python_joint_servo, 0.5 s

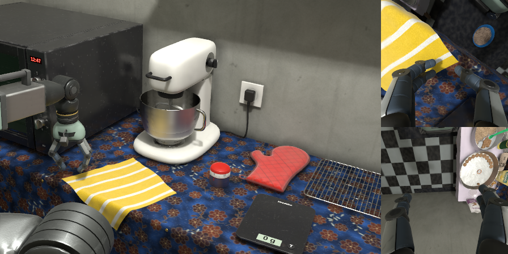R joints -19 102 255 0 -102 -71, 672 50 995, 0 0 -100, 0 100 0, 126, tips 0 -75 146, 12 74 147, -12 74 147. L joints 88 85 104 1 -85 -60, 70 696 808, 2 1 -100, -87 -48 -3, 36, tips 0 28 145, 12 -25 146, -12 -25 146. Torso joints 580. Camera 877 -154 1485, -40 81 -43, 88 47 6
right.servo_j([-0.340, 1.786, 0.255, -0.001, -1.787, -1.231])
right.gripper.move(0.126)
right.move_thumb(0.000, -0.075, 0.146)
right.move_index(0.012, 0.074, 0.147)
right.move_middle(-0.012, 0.074, 0.147)
left.servo_j([1.542, 1.492, 0.104, 0.023, -1.481, -1.039])
left.gripper.move(0.036)
left.move_thumb(0.000, 0.028, 0.145)
left.move_index(0.012, -0.025, 0.146)
left.move_middle(-0.012, -0.025, 0.146)
torso.move(0.580)

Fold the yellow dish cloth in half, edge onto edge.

left.servo_j([1.542, 1.493, 0.104, 0.022, -1.481, -1.039])
left.gripper.move(0.040)
left.move_thumb(0.000, 0.029, 0.146)
left.move_index(0.012, -0.028, 0.147)
left.move_middle(-0.012, -0.028, 0.147)
